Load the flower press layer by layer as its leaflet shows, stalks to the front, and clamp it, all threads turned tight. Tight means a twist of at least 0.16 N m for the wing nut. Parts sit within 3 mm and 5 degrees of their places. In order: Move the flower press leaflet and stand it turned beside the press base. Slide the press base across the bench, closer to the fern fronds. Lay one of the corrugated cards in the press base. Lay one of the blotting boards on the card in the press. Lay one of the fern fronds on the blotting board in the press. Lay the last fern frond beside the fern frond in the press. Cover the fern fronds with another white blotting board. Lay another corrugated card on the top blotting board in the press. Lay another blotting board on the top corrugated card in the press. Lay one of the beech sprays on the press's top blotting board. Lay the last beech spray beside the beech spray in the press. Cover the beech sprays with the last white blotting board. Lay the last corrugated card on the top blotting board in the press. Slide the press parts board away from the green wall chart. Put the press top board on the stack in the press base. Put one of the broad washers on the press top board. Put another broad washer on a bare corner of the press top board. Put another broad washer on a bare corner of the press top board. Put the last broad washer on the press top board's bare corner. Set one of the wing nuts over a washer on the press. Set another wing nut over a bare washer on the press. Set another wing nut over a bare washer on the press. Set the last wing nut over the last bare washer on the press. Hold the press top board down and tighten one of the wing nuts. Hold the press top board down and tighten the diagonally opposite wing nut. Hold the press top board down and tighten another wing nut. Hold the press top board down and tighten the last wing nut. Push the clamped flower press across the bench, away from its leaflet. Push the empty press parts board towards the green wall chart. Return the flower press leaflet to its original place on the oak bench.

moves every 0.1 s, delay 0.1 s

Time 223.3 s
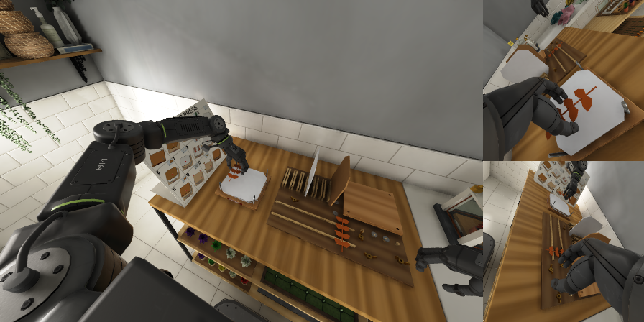C543 R605605272500600500447500585030t513518605i519561605m505560606r491534555l482533550e621559179 L496625369500600500410500543046t513490605i520431606m505433606r492466554l482467549e429561328 E526543

L500521499500502500500
L500521499
L499518499
L499512499
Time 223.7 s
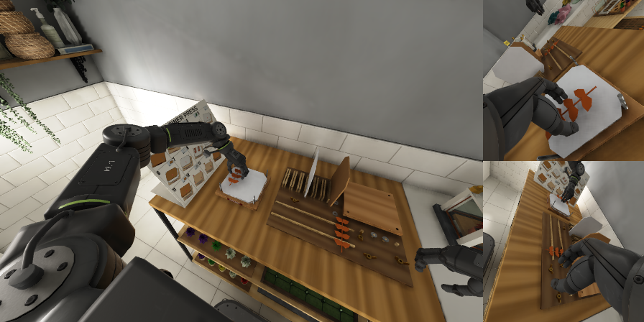C543 R605605272500600500447500585030t513518605i519561605m505560606r491534555l482533550e621559179 L496633369500600500411500545046t513490605i520431606m505433606r492466554l482467549e432564329 E526543

L499507499
L500503499
hold
hold
